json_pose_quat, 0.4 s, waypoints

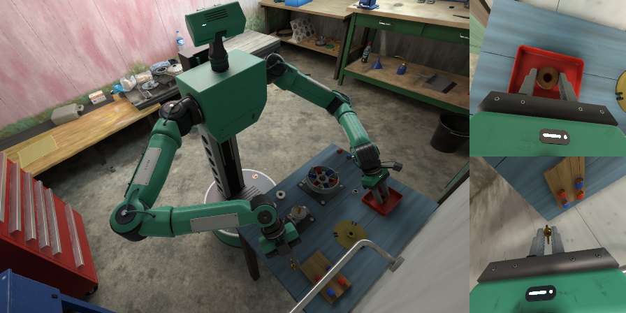R 677 -241 148, 58 1 -82, 31 92 23, 14. L 707 264 26, 58 2 -82, 3 -100 0, 42. Base. Camera 812 -440 885, -60 34 -72, 60 79 -14
{"right": {"position": [0.677, -0.241, 0.148], "rotation": [0.297, 0.186, 0.934, 0.064], "gripper": 0.014}, "left": {"position": [0.707, 0.264, 0.026], "rotation": [0.004, -0.953, -0.014, -0.304], "gripper": 0.042}, "base": [0.000, 0.000, 0.000]}

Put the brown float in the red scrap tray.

{"right": {"position": [0.677, -0.241, 0.149], "gripper": 0.000}, "left": {"position": [0.707, 0.264, 0.023], "gripper": 0.054}}
